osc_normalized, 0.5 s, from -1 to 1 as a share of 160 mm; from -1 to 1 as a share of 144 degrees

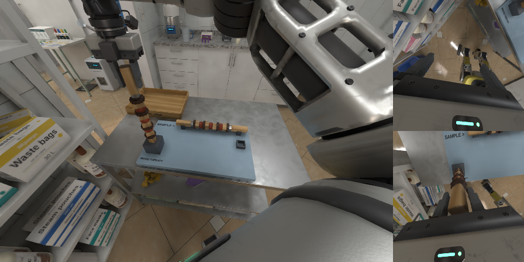R 540 -23 357, 0 0 -100, -48 -88 0, 42. L 299 271 421, 0 0 -100, 0 -100 0, 110. Head -26 47. Camera 112 -35 545, 62 -30 -73, -44 -90 0

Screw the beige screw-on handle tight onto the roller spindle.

[-0.001, -0.001, -0.002, 0.000, 0.001, 0.444, 0.23, 0.000, 0.000, 0.000, 0.000, 0.000, 0.000, -1.00, 0.000, 0.000]
